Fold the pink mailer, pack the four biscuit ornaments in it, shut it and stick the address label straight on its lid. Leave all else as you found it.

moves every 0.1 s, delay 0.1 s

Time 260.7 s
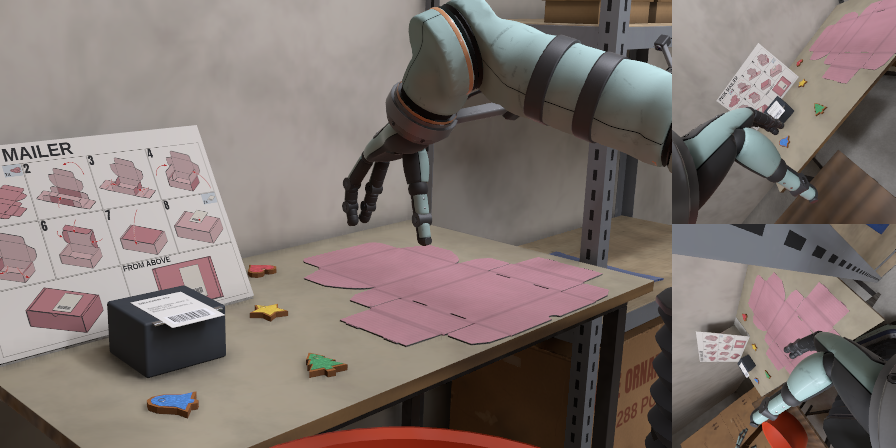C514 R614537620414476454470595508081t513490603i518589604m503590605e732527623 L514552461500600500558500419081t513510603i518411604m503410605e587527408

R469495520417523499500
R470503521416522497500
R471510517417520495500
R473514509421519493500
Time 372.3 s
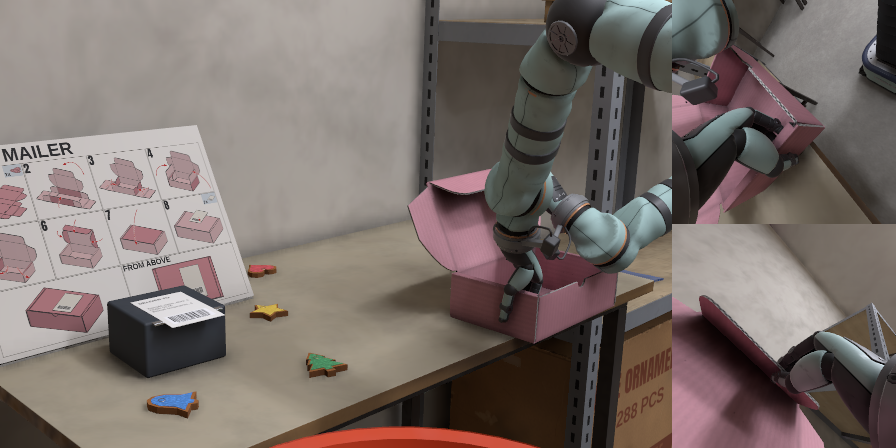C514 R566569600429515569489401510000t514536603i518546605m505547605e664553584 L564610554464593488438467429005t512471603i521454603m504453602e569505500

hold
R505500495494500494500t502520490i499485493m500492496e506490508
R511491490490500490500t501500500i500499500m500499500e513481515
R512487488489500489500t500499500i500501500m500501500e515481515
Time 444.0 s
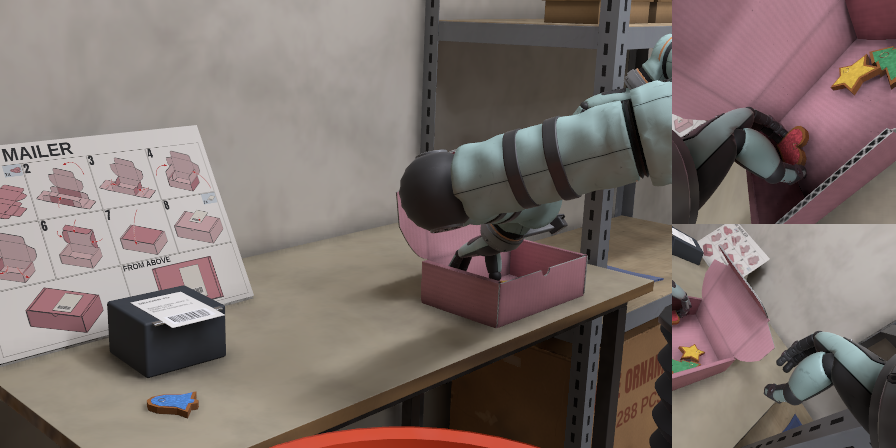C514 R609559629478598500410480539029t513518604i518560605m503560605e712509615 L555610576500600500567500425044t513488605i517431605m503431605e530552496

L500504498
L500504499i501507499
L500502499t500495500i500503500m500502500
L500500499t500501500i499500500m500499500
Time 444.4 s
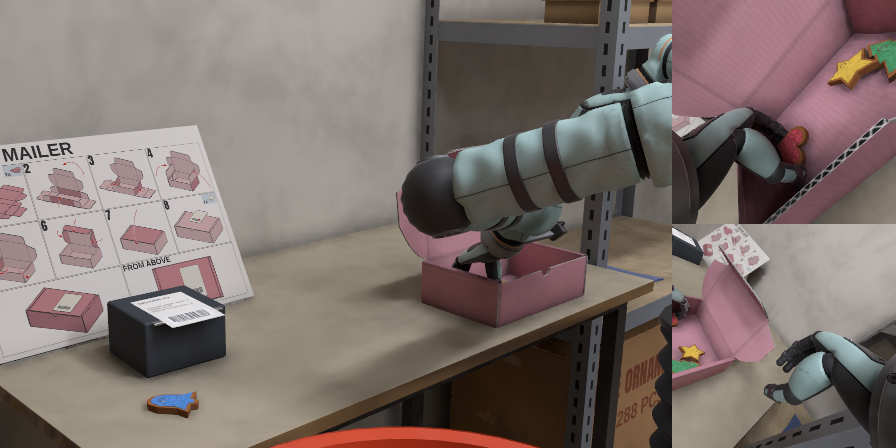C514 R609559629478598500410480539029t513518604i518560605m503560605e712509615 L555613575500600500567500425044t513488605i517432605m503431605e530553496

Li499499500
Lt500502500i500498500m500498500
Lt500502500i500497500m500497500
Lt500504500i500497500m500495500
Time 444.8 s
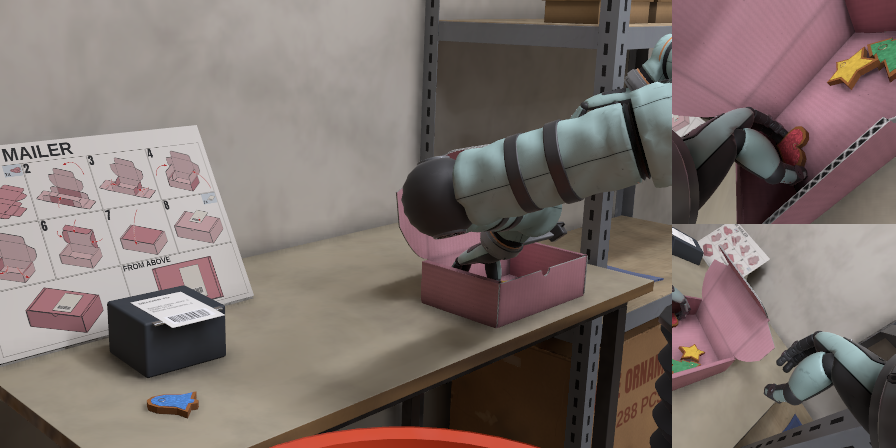C514 R609559629478598500410480539029t513518604i518560605m503560605e712509615 L554613576500600500567500425047t513490605i517429605m503430605e531553496

Lt500512500i500492500m500489500
Lt500515499i500492500m500487500
Lt500514499i501494500m500488500
Lt500504500m500491500
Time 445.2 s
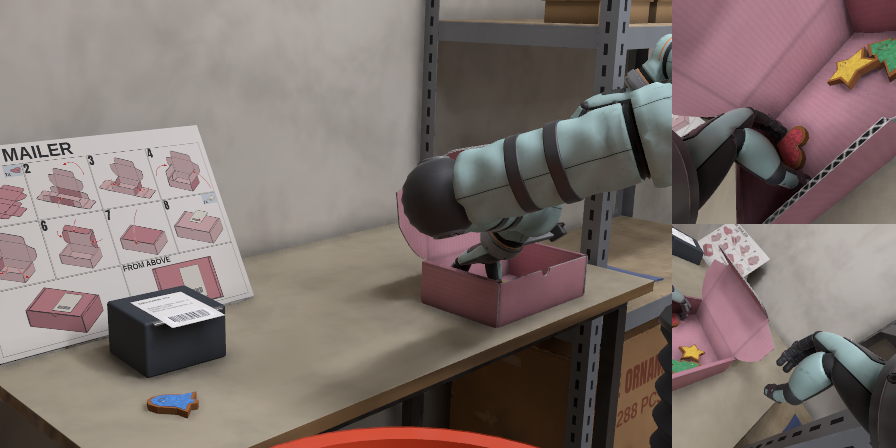C514 R609559629478598500410480539029t513518604i518560605m503560605e712509615 L554613575500600500567500425068t512501605i517421605m503420605e531553496

Lt500499500
Lt500497500
Lt500498500m501499500
Lt500499500m501500500
Lm501501500
L500485499m500502500e496489503
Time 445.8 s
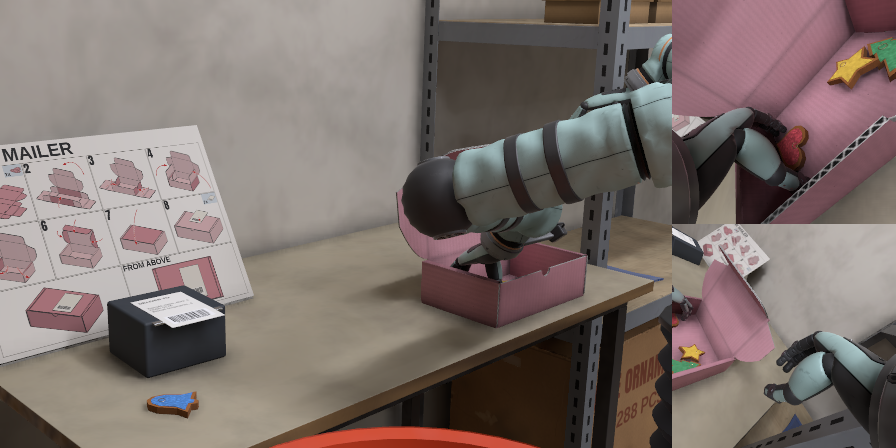C514 R609559629478598500410480539029t513518604i518560605m503560605e712509615 L554613575500600500567500425072t513502604i518420605m504415605e531553496

L500462499m500503500e492476504
L498449494m500504500
L495449485
L488463472
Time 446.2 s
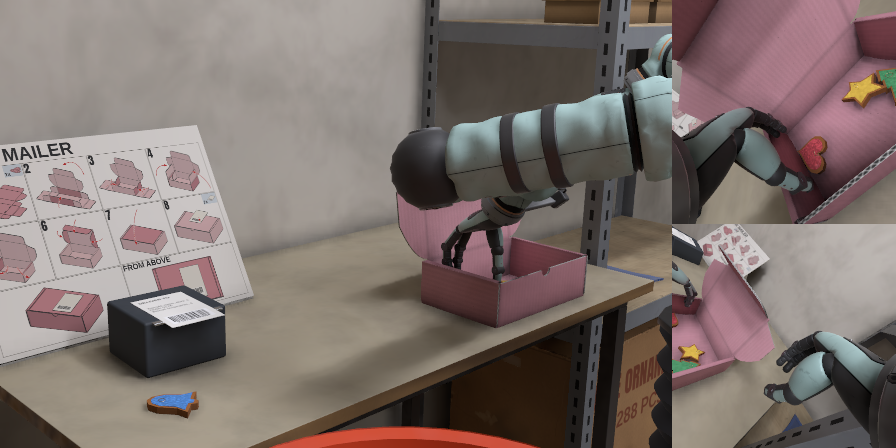C514 R609559629478598500410480539029t513518604i518560605m503560605e712509615 L554600575500600501567501425070t513502604i518420605m504418605e527545496

L479481460
L471494456499499500500
L464500458499497500500
L460503462499495500500
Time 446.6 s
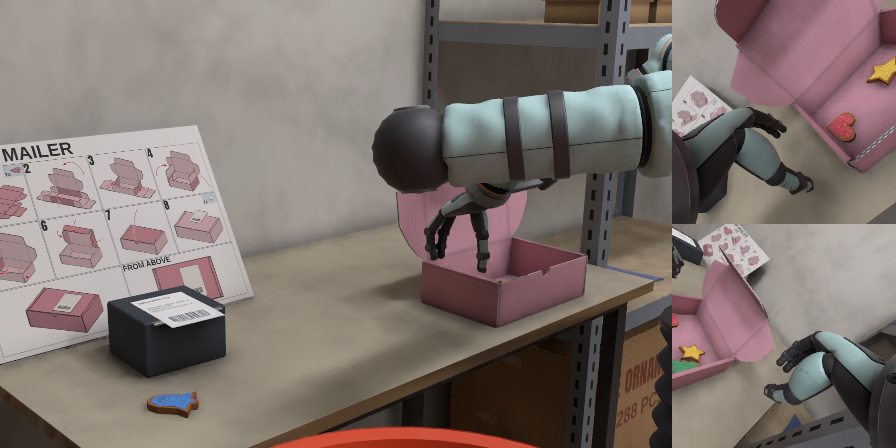C514 R609559629478598500410480539029t513518604i518560605m503560605e712509615 L543590558500600500567501426069t513502604i518420605m504419605e521537479

L457503466500494500500
L456503468500494500500
L456503468500494500500e504484464
L457503467500494500500t500501500i500499500
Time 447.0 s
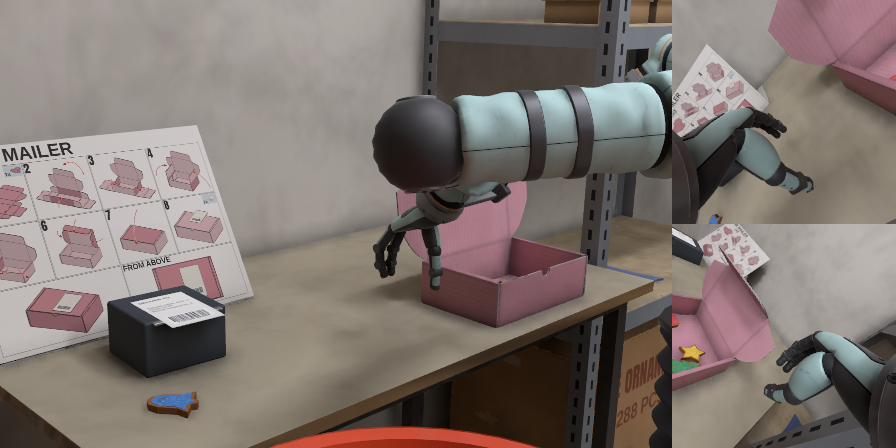C514 R609559629478598500410480539029t513518604i518560605m503560605e712509615 L527592544500600500573500431069t513502604i518420605m504419605e521532458

L457504467499494500500
L457504468500494500500
L456503469500495501500m500499500
L457503468500495501500
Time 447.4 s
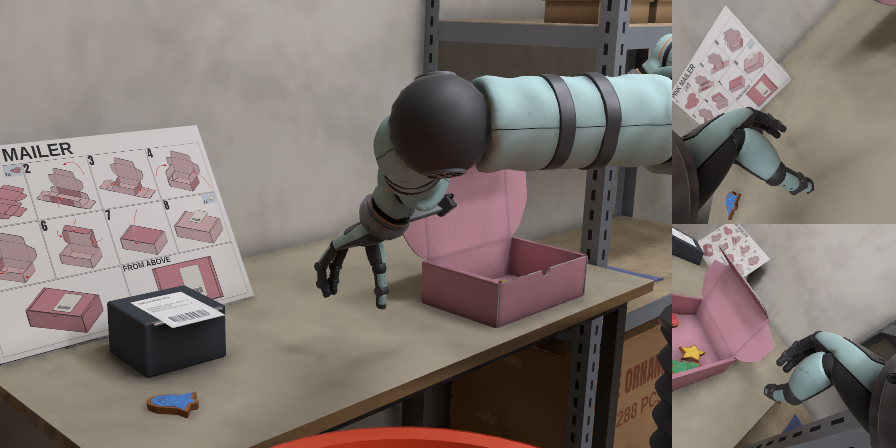C514 R609559629478598500410480539029t513518604i518560605m503560605e712509615 L504594528500600500579500439071t512503604i518419605m504419605e523526445

L457503468500494500500
L457503468500494500500
L457503468500494500500
L457503468500494501500i500499500
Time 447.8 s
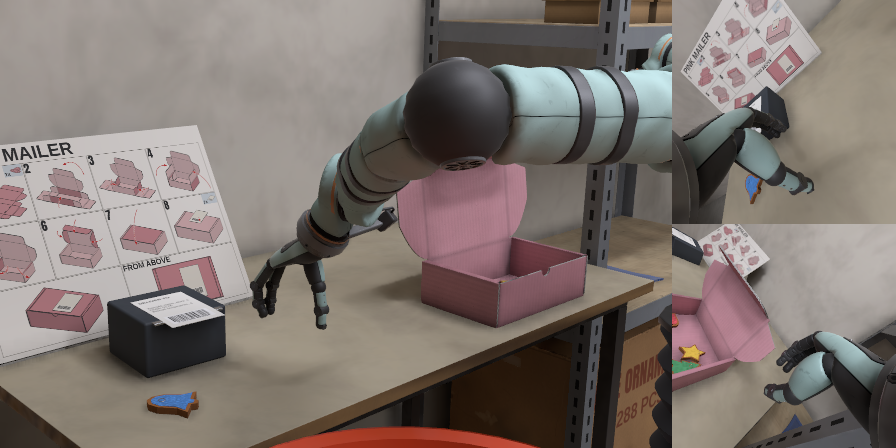C514 R609559629478598500410480539029t513518604i518560605m503560605e712509615 L485597514501600500584500446071t512503604i518419605m504419605e526522438

L458503468500494501500
L457503468500494501500
L457503469500494501500
L457503469500494501500e496508508
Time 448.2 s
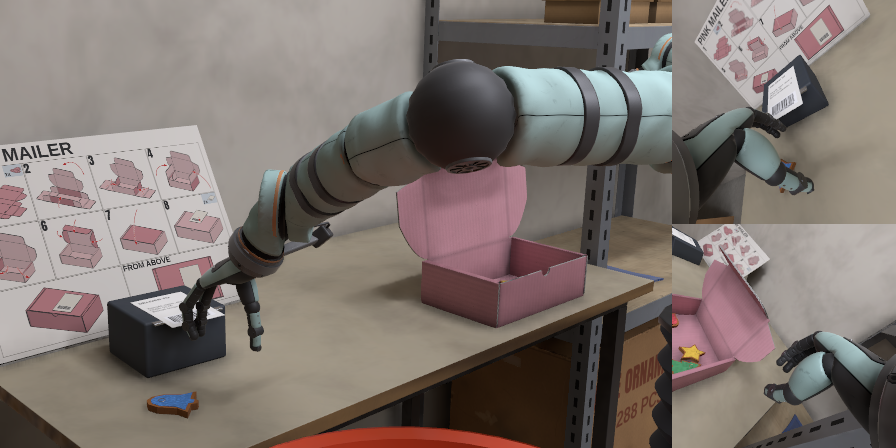C514 R608559629478598500410480539029t513518604i518560605m503560605e712509615 L465599500500600500589500454072t512503604i518418605m504419605e527522436

L458503469499494501500e495511511
L470501477500496501500e495510510
L488500490
hold
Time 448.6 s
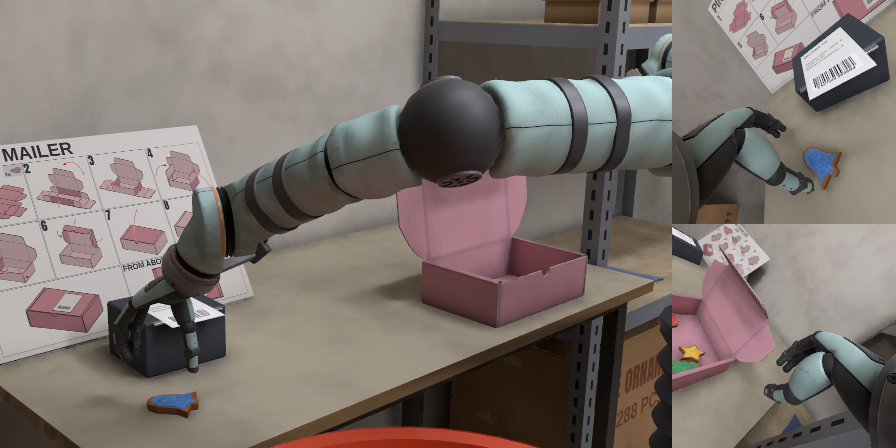C514 R608559629478598500410480539029t513518604i518560605m503560605e712509615 L449600489500600501592500460072t512503604i518418605m504419605e525526439

hold
hold
L501498500
L501501500t500502500i500499500m500498500
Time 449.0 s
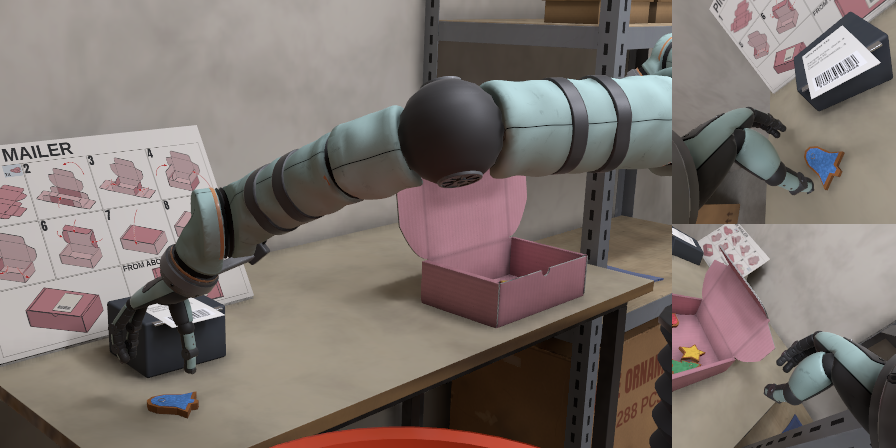C514 R609559629478598500410480539029t513518604i518560605m503560605e712509615 L449600489500600501592501460072t512503604i518418605m504419605e525526439

L504511500
L507520500
L506522500
L504520500t500498500m500501500
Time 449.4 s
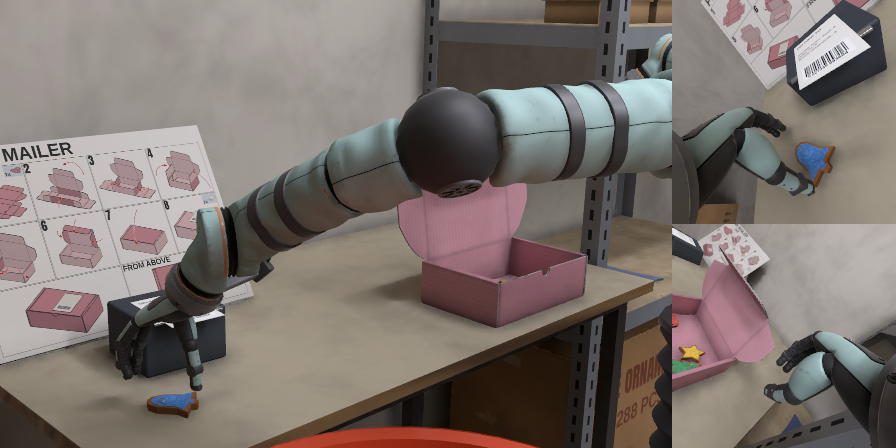C514 R608559629478598500410480539029t513518604i518560605m503560605e712509615 L451607489500600500592500460075t512505604i518417605m504417605e525529440

L503516500t500494501i500503500m500503500
L502513500t500499500i500501500m500501500
L501506499i500501500
hold
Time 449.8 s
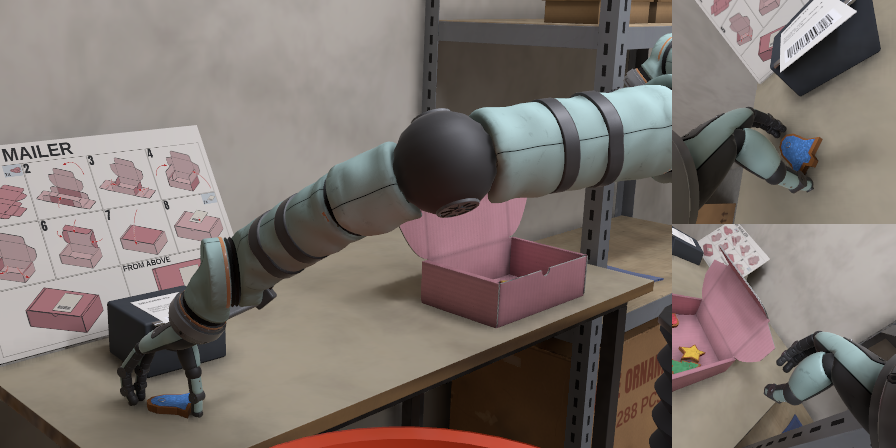C514 R608559629478598500410480539029t513518604i518560605m503560605e712509615 L451614489500600501592501460070t513502605i518419605m504419605e525533442

hold
Lt500497500i500503500m500504501
Lt500492500i500508500m500510501
Lt500488500i500511500m500513501
L502501500499500499500t500488500i500511500
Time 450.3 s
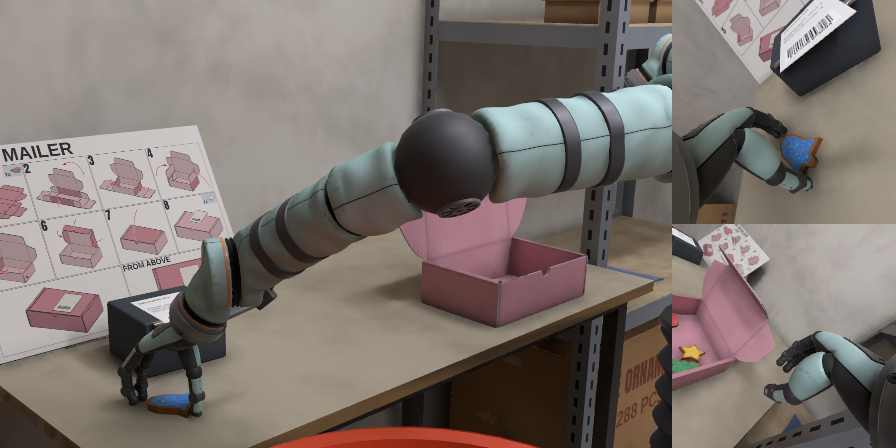C514 R609559629478598500410480539029t513518604i518560605m503560605e712509615 L451614489499600501592501460067t512500605i518422605m504419605e525534442

L502501500t500489500i500510500m500512500
Lt501500500i499500500m500501500
Lt501497500i499502500m500501500
Lt501492500i499505500
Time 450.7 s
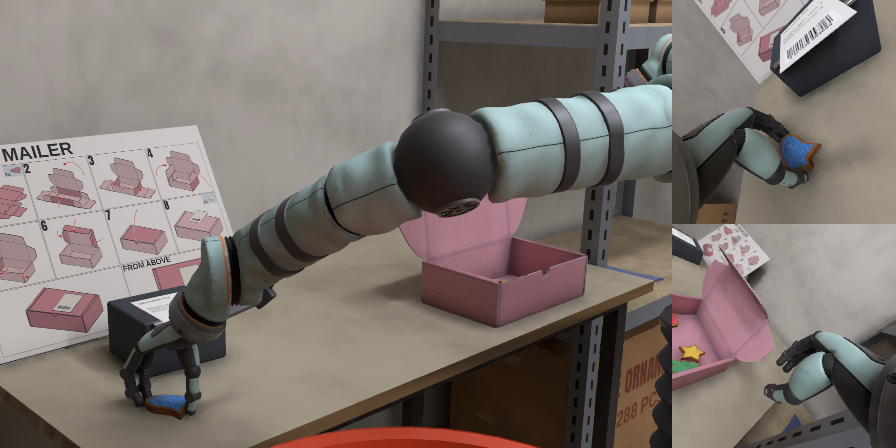C514 R609559629478598500410480539029t513518604i518560605m503560605e712509615 L451614490499600500592501460052t512493605i518429606m504428605e525534442

Lt501490500i500507500m500502500
Lt501489499i500509499m500504499
Lt501490499
Lt501490499i500510499
hold
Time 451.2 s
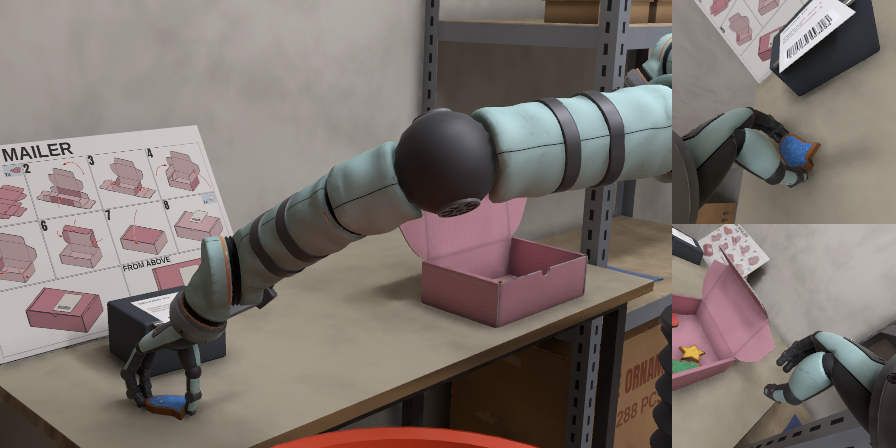C514 R609559629478598500410480539029t513518604i518560605m503560605e712509615 L451614489500600500592500460049t512491604i518429605m504430605e525534442

L502496500t501489499m500503500
L505477503
L511460509
L524465519
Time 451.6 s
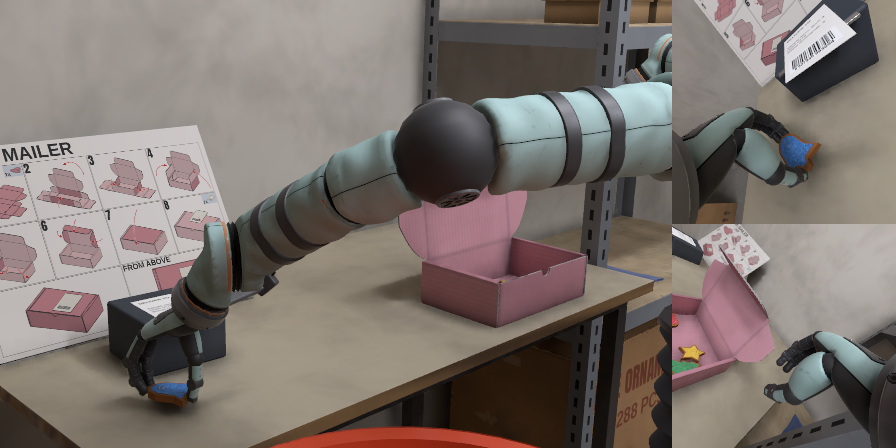C514 R608559629478598500410480539029t513518604i518560605m503560605e712509615 L452608491500600500592500460049t512491604i518430605m504430605e525531441

L535477530
L539487535
L540492537
L540493537
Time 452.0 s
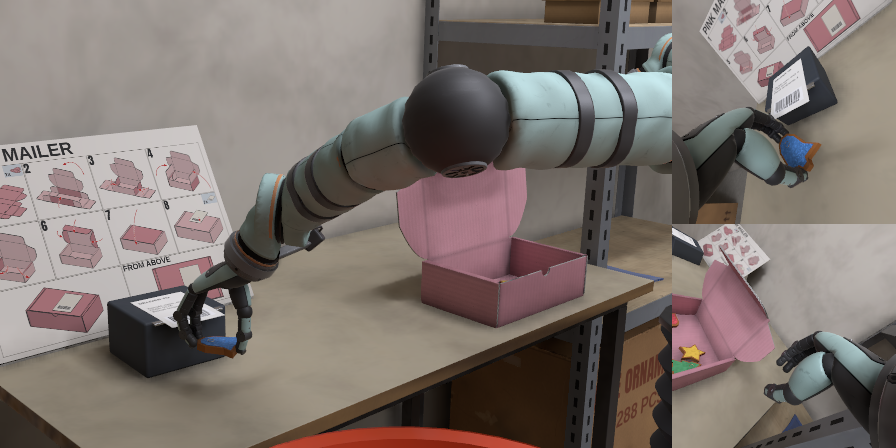C514 R609559629478598500410480539029t513518604i518560605m503560605e712509615 L467599504499600500592500460049t512491604i518430605m504430605e526524438

L540493535e495502512
L540492535e494502516
L541493536500499499500
L540493536
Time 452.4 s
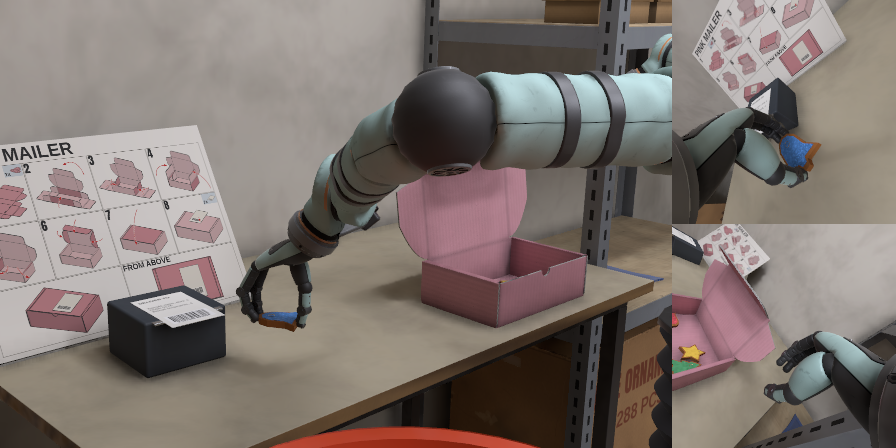C514 R608559629478598500410480539029t513518604i518560605m503560605e712509615 L484597520500600500592500460049t512491604i518430605m504430605e524524442

L540494536
L540493536
L539493535
L540494535
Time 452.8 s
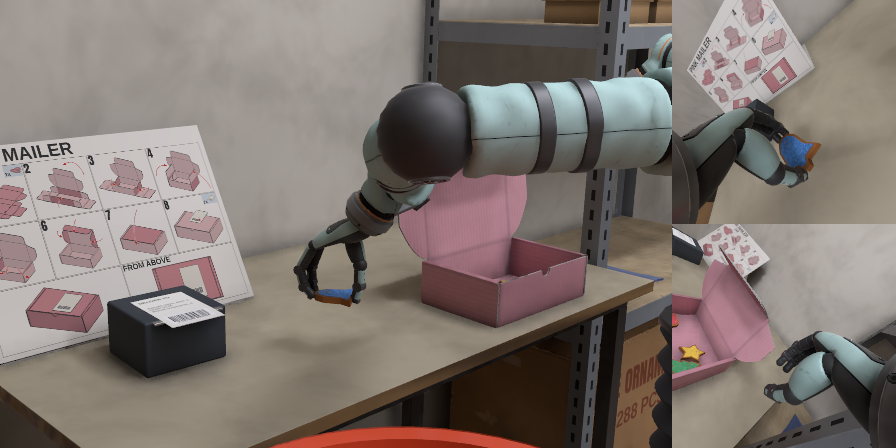C514 R609559629478598500410480539029t513518604i518560605m503560605e712509615 L500595534500600500592500461049t512491604i518430605m504430605e521529453

L540494535e497508540
L539493535
L540493535
L540493535
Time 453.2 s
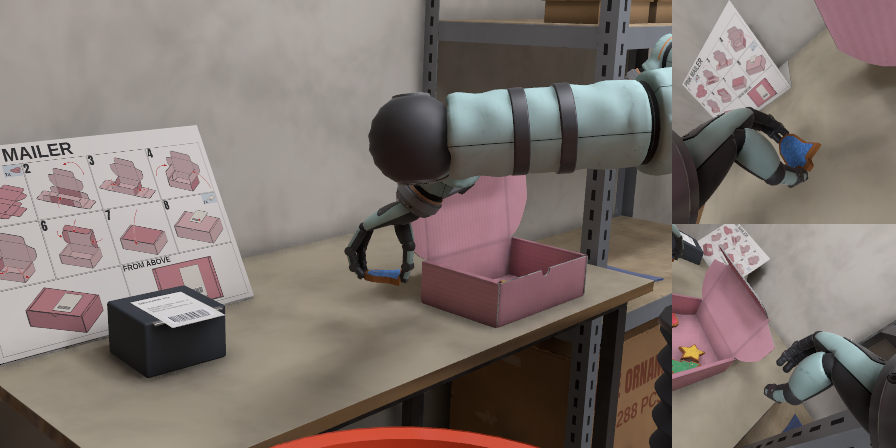C514 R609559629478598500410480539029t513518604i518560605m503560605e712509615 L519592552500600500592500461049t512491604i518430605m504430605e520533470

L540493535
L541494534
L542496532501500500500
L544497529
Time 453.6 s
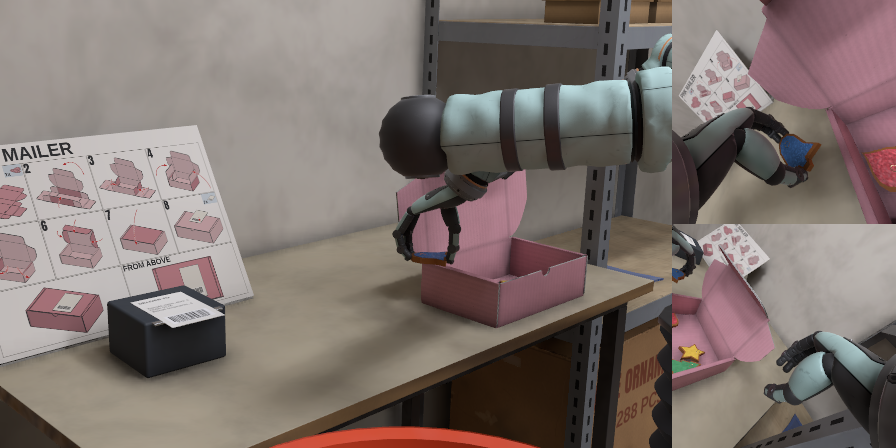C514 R609559629478598500410480539029t513518604i518560605m503560605e712509615 L537590568500600500592500461049t512491604i518430605m504430605e524535490

L545498526
L546499525
L545502524
L540513521
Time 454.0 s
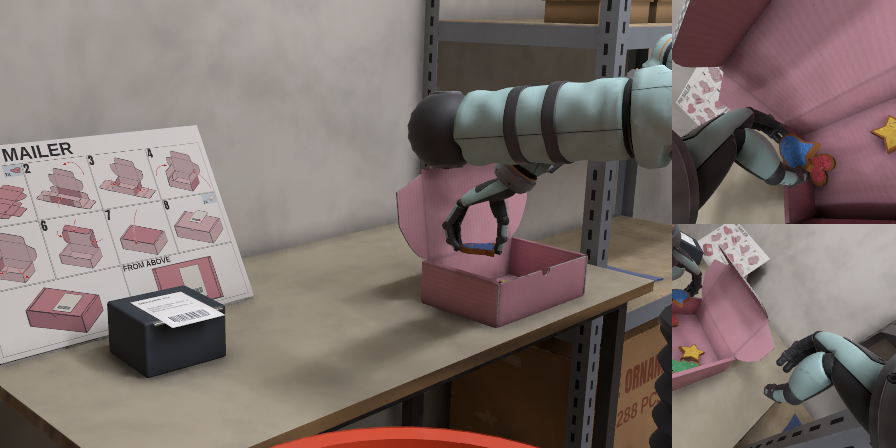C514 R609559629478598500410480539029t513518604i518560605m503560605e712509615 L558590580500600500592500461049t512491604i518430605m504430605e533536510

L531527516
L517540508
L505543501501500500500
L500527498
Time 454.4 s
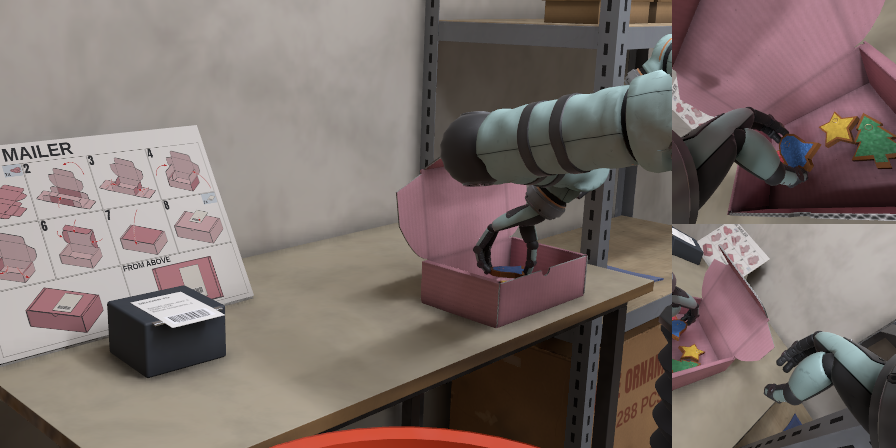C514 R609559629478598500410480539029t513518604i518560605m503560605e712509615 L569604587500600499592500461049t512491604i518430605m504430605e544543521

hold
hold
hold
L500499499
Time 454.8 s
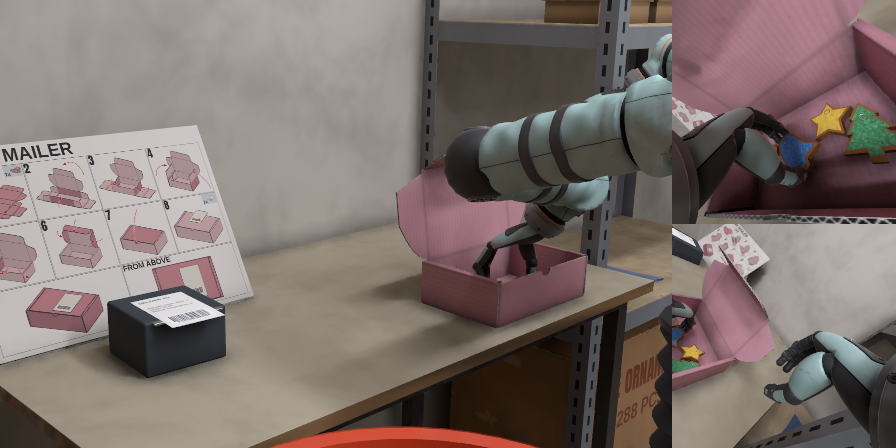C514 R609559629478598500410480539029t513518604i518560605m503560605e712509615 L569609587500600500592500461049t512491604i518430605m504430605e545548520

L500501499
L500503499
L500504498
L500504498
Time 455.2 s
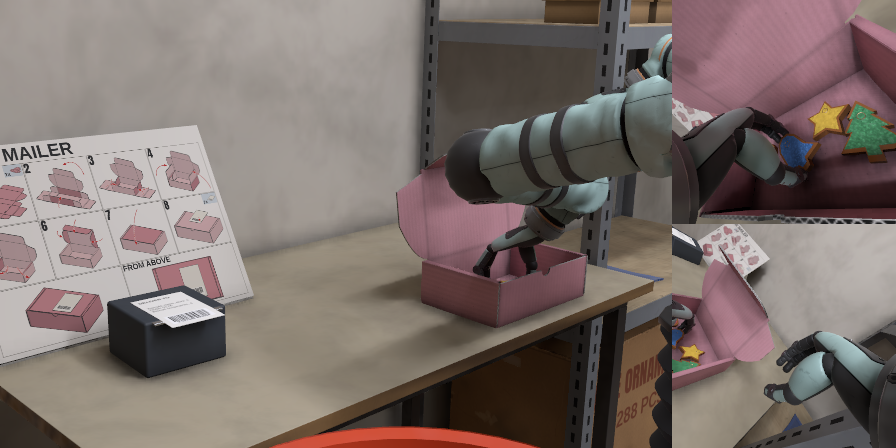C514 R609559629478598500410480539029t513518604i518560605m503560605e712509615 L569610587500600500592500461049t512491604i518430605m504430605e546549520

L499504499
L500504499
L500503498t501493500i499507500m500501500
L500501498t500498500i500502500
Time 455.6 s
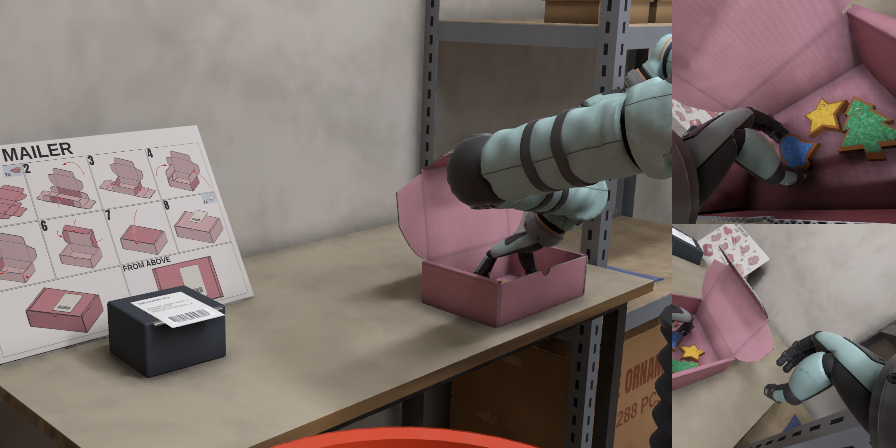C514 R609559629478598500410480539029t513518604i518560605m503560605e712509615 L569613587500600500592500461049t512491604i518430605m504430605e546550520

Lt500501500i500499500m500499500
Lt500501500i500498500m500498500
Lt500502500i500498500m500497500
Lt500502500i500497500m500497500
Lt500504500i500496500m500496500
Lt500505500i500496500m500496500
Li500496500m500496500
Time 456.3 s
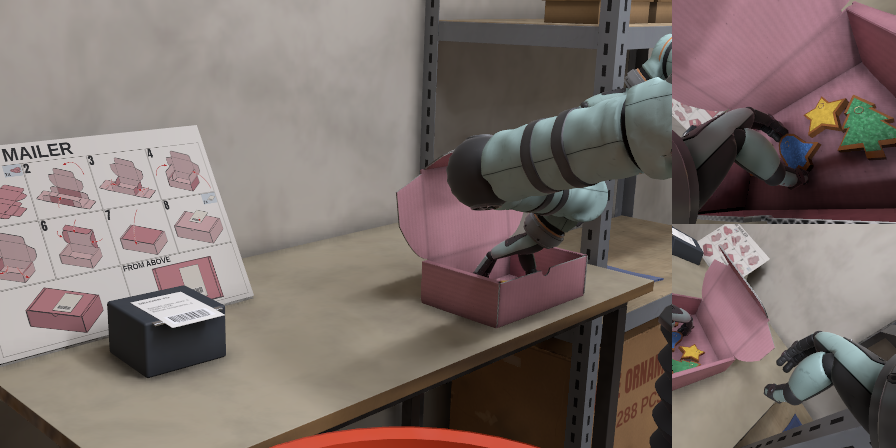C514 R609559629478598500410480539029t513518604i518560605m503560605e712509615 L569613587500600500592500461054t512494604i518427605m504427605e546550520

Lt500503500
hold
Lt501500500m500499501
Lt501495500i500503500m500502500
Lt501490500i499506500m500503500
Lt500499500i500502500m500500501
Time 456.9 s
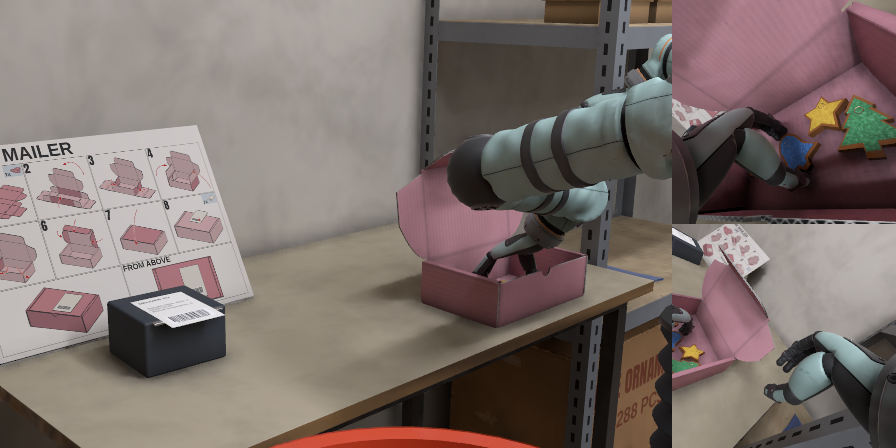C514 R609559629478598500410480539029t513518604i518560605m503560605e712509615 L569613587500600500592500461059t513496605i518424605m504425605e546550520

R494498500499502500500 L500493499t500502500m500499501
R476498503496509500500 L500474499
R460497507493515501500 L499456499i500499500
R454497508492517501500 L496450497e490467502
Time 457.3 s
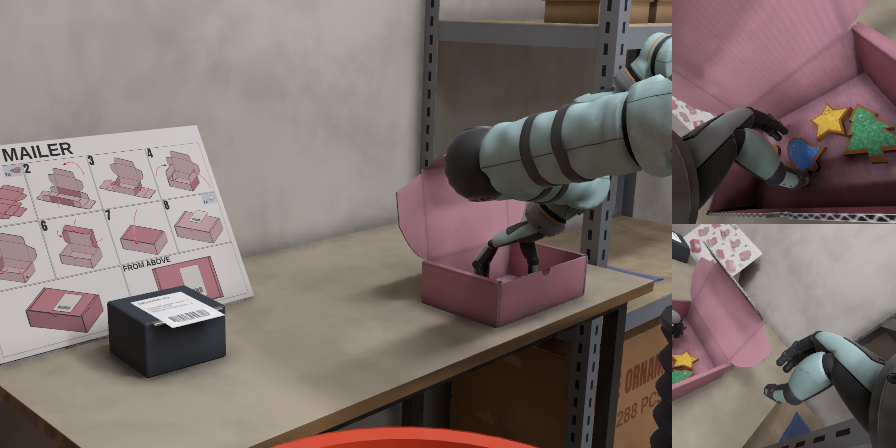C514 R604559630478598498413481545029t513518604i518560605m503560605e707510617 L569608587500600500592500461059t513496605i518425605m504425606e545548520

R454497508492517501500 L493450493t500499500i500501500
R455497507492517501500 L487453487501503500500t500494500i500504500m500502499
R461496505494515502500 L481456482503506499500t500497500i500503500m500503500
R478497502497509501500 L476460478505508498500t500498500m500501500
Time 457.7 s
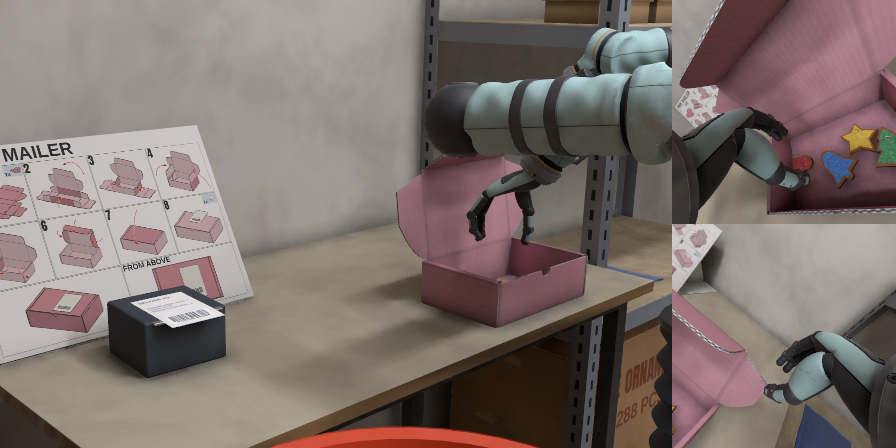C514 R582559634475596490429489569029t513518604i518560605m503560605e686512622 L564585583500600502591501458055t513494605i518427605m504426605e538534518

L473463476506509498500m500501500
L472464475506510499500t500496500i500504500m500505500
R501498499 L470466478506511499500i500503500m500502500
L465469488506510499500t499500500i500501500
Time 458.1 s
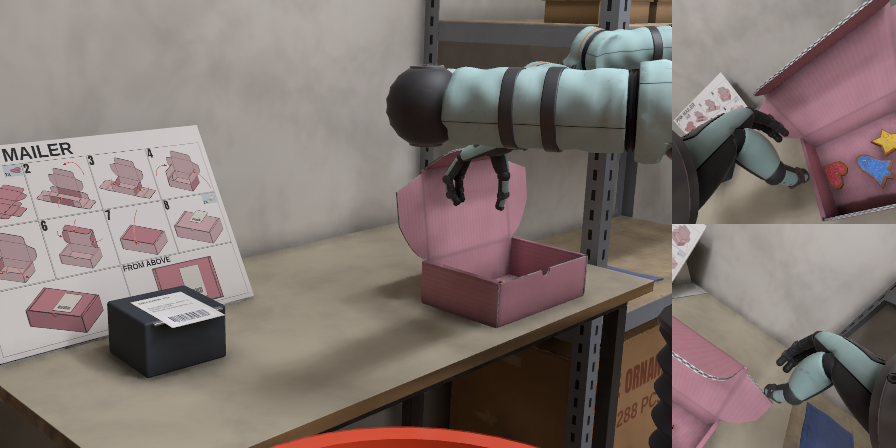C514 R578558635474596490433490573029t513518604i518560605m503560605e680513622 L552569574504599512584503446050t513492605i518430605m504429605e526527499

R500499499 L462474500506510499500t500496500i500504500m500505500e491505466
L461482514506510498500t500496500i500505500
L461489525506510498500i500505500m500505500
L462493529507510499500t500496500i500505500m500505500
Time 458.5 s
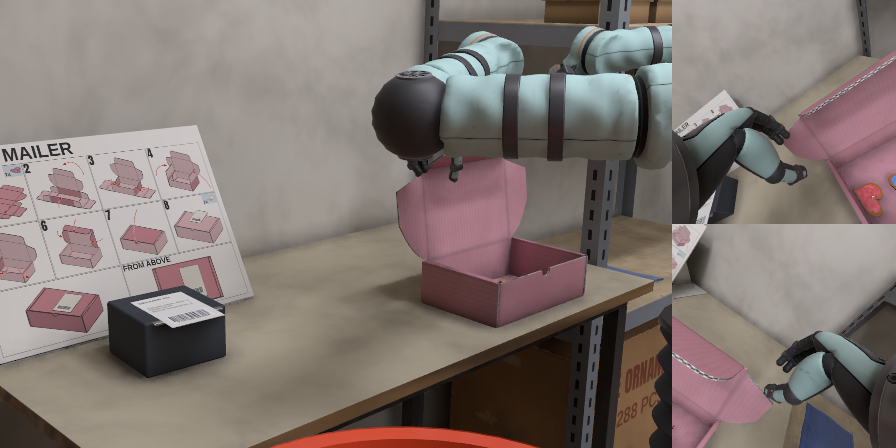C514 R578558635474596490433490573029t513518604i518560605m503560605e680513622 L535560576509598519574506433042t513488605i518434605m504434605e521528483

L467495526507509500500t500496500i500505500m500505500
L482496514504505500500t500496500m500505500
Lt500499500i500501500m500501500
Lt500495499i500504499m500502499
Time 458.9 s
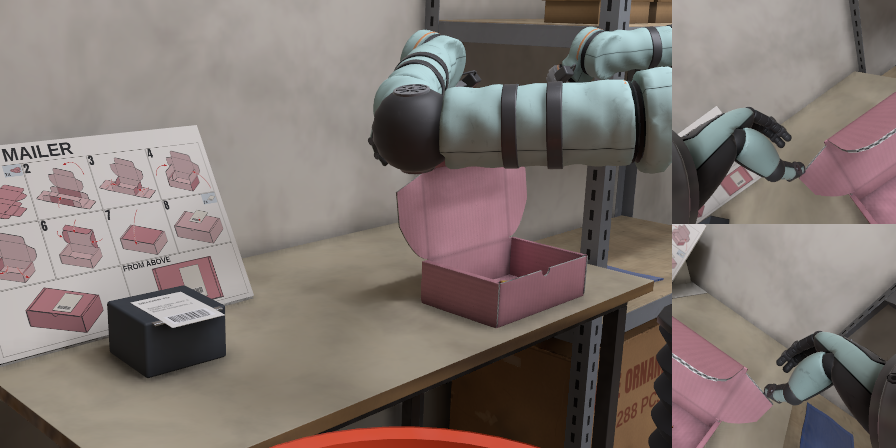C514 R578559635474596490433490573029t513518604i518560605m503560605e680513622 L524558586513596524567510426032t513484605i518439605m504439605e522532485

Lt500498500i500501500m500501500
L501499500t500497500i500503500m500502500
Lt500500501i500499500m500500501
R500499500
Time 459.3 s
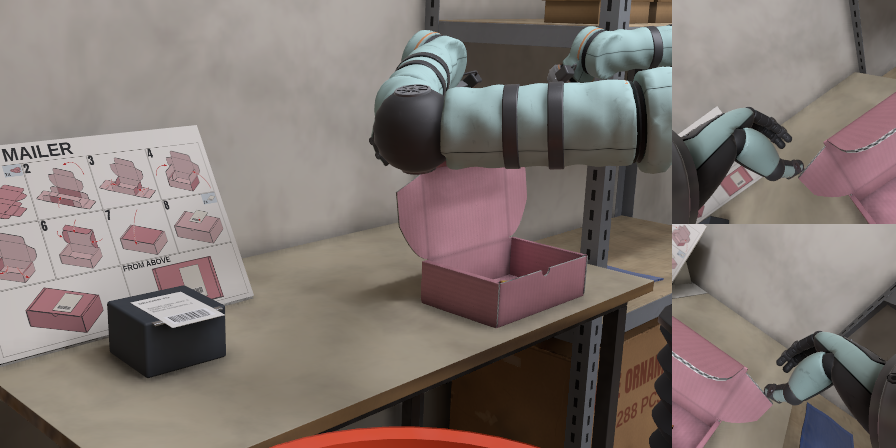C514 R578558635474596490433490573029t513518604i518560605m503560605e680513622 L524558586512596525567510427027t513481604i518442605m504441605e522532485

Lt500501500m500499500
hold
hold
hold
R502511497500501501500t500501500i500499500 L503511497t500499500m500501500
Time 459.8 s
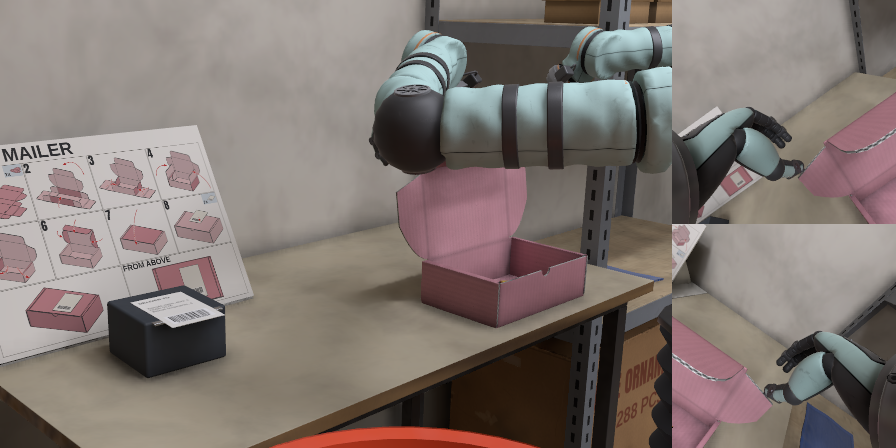C514 R578558635474596490433490573029t513518604i518560605m503560605e680513622 L524558586512596525567510427029t513482605i518440605m504440605e522532485

R504523496t500504500i500498500m500499500 L504523496501499500500t500495499i500501500
R504527495501501500500t500502500m500498500 L504527495501498500500t501490498i500505499m500503499
R504527495501501500500t500505499i500497499 L504526495t500499500i500501500m500501500
R505527495500501501500t500501500i500498500 L505526495500499500500t500497500i500502500m500502500
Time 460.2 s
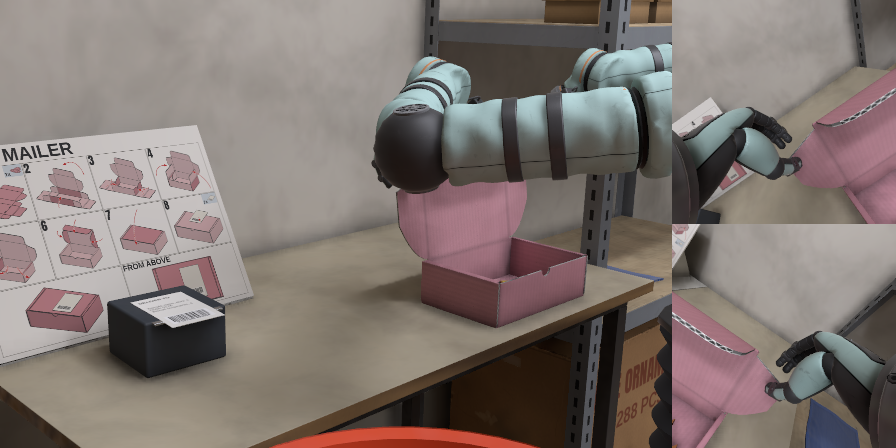C514 R579567634474596491434489574025t513521604i518559605m503559605e681517623 L525567585512596526568511428023t513477604i518442605m504441605e522537483

R505524495500501501500t500504499i500497500 L505525495t499503501i500499501
R503514496500501500500t501510497i500494498m500497499e497506500 L503515497500499500500t500497500i500502500
R501504498t500499500i500501500m500499500 Lt500502500i500500501
hold
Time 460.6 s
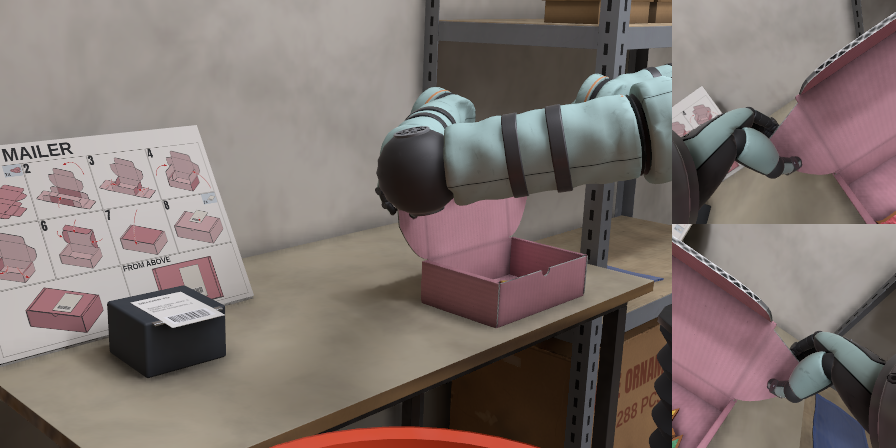C514 R580577632473596491435488575018t513526603i518555605m503557605e681523623 L527577583512596526569511429021t513477604i518443605m504443605e523543481

Rt499496502i500501501m500499501 Lt500499500i500502500m500503500
Rt499501501i500497501m500496501 Lt500496500i500507499m500505500
Rt500503500 Lm500505500
Rt500505500i500495500m500495500 Lt500496500i500505500m500505500
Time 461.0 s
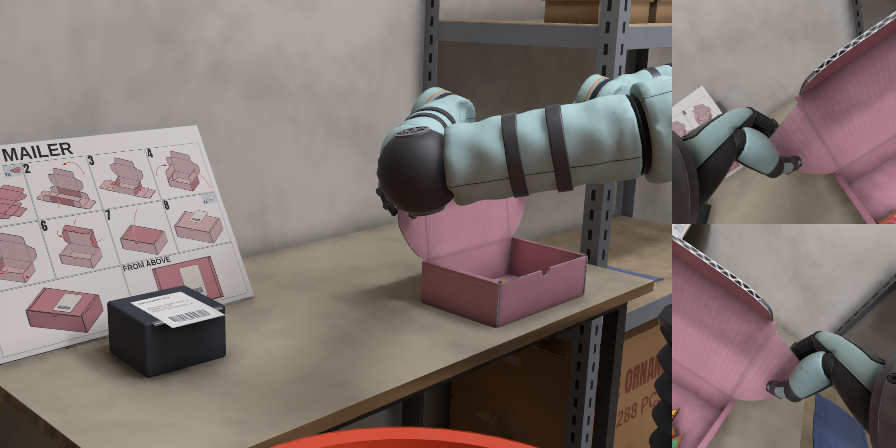C514 R580578632473596491435489575019t513524604i518555605m503555605e681522623 L527577583512596526570511429018t513476604i518446605m504445605e523543481

Rt500504500i500494500m500494500 Lt500497500i500504500m500505500
Rt500504500i500494499m500494499 Lt500497500i500504500m500505500
Rt500504500i500494500m500494500 Lt499497500i500505500m500505500
Rt500504500i500494500m500494500 Lt499496500i500505500m500505500
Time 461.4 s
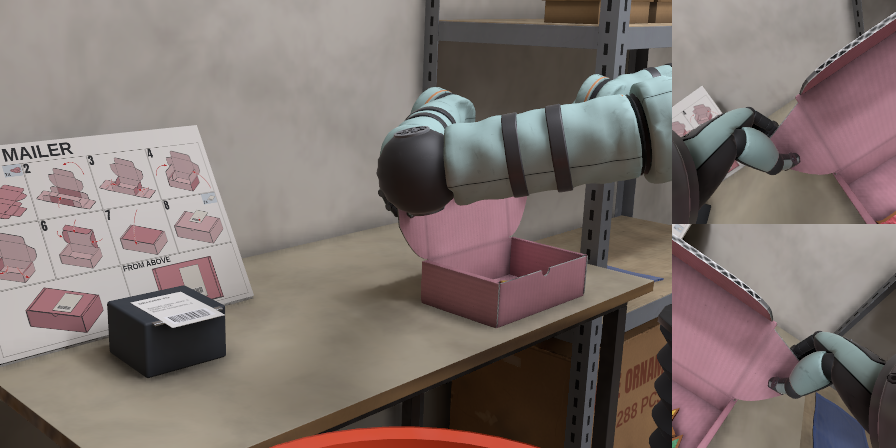C514 R580577632473596491435489575006t513529604i518548605m503548605e681522623 L527577583512596526570511429006t513471604i518452605m504452605e523543481

Rt500504500i500495500m500495500 L501499499t500496500i500505500m500505500
Rt500505500 Lt500496500
Rt500506498i500495498m500498498 Lt500497499i499503499m500501499
Rt501513495i499491496m500496497 Lt501490496i499507496m500503497
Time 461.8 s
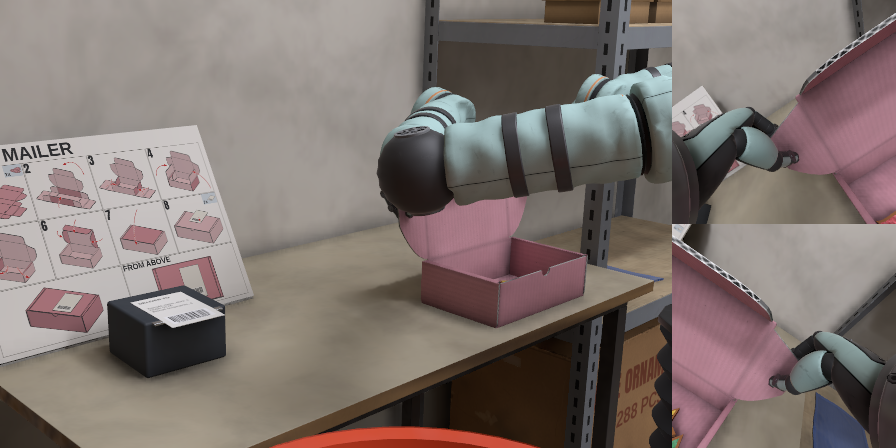C514 R580577632473596491435489575000t513531605i518544606m503544606e681522623 L527577583512596526570511429000t513469605i518456606m504456606e523543481

Rt502519491i499487494m501494496 Lt502483492i499511494m500505496
Rt502518492i499488494 Lt502482492i499512494m500506497
R501498498500501500500t502518492i497487494m500493497 L501498498t502483493
R501499494498505500500i494489495 L501499495500495498500
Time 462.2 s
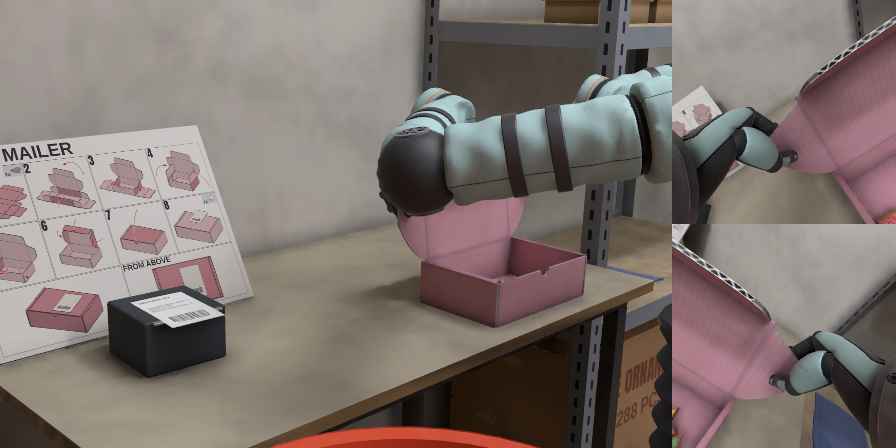C514 R580578633473596491435489575000t514532604i522542605m504543605e681522623 L527577583512596526570511429000t512467604i518457605m503456605e523543481

R501500491496510500500i494489495 L501500492500490496500
R500500488495514499500 L502500490499487495500
R500500486494516499500 L503500489498484494500
R499500485493516499500 L504499489498484493500
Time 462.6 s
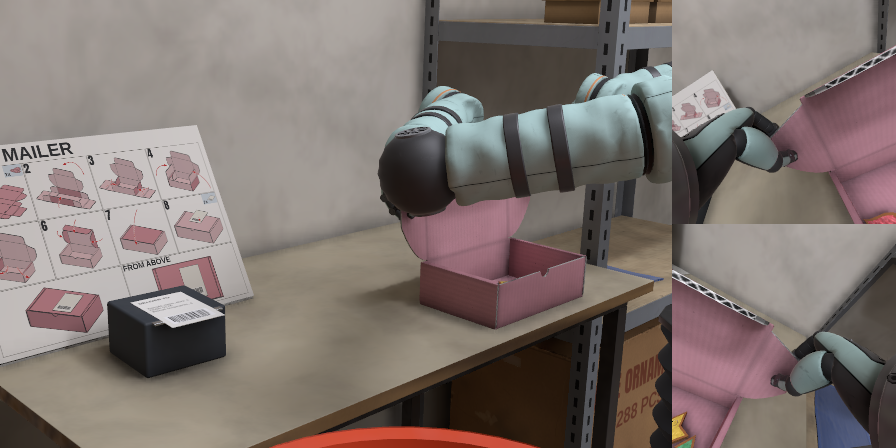C514 R581577629472596490446493584000t512533604i515543605m502543605e679522623 L527577580513595527579507439000t512467604i518457605m503456605e523543481

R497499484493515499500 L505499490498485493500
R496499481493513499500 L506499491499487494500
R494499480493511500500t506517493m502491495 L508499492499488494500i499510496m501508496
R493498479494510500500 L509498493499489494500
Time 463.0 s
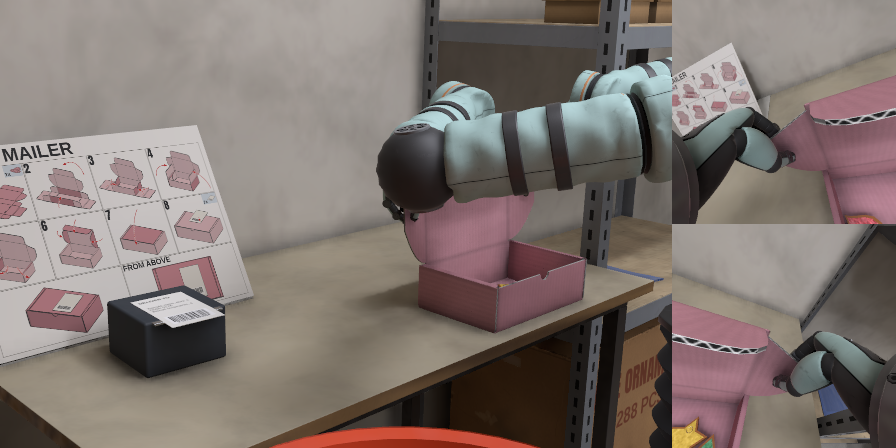C514 R580577623470595486469504595000t509534603i514543605m502545606e673522622 L529577575516595528592496460000t509466603i517457605m503455606e523542481

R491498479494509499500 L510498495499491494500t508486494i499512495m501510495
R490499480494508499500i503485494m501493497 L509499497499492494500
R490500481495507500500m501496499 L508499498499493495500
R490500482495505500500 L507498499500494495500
